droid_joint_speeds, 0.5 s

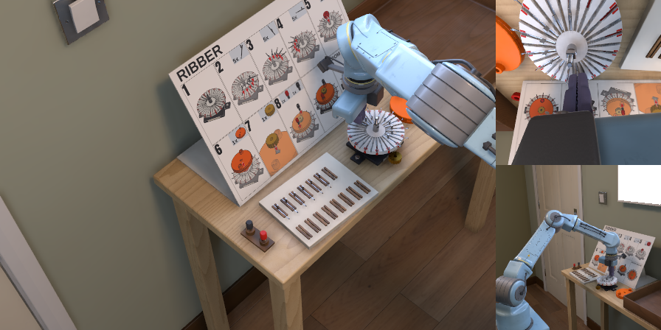R joints -30 52 -51 87 23 74 115, 633 3 826, -1 0 -100, -22 98 0, 0. Torso joints 397. Camera 4 796 1887, 51 -40 -77, -69 -72 -8

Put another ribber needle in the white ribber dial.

[0.00, 0.01, 0.01, 0.01, 0.02, -0.02, 0.00, 1.00, 0.000]
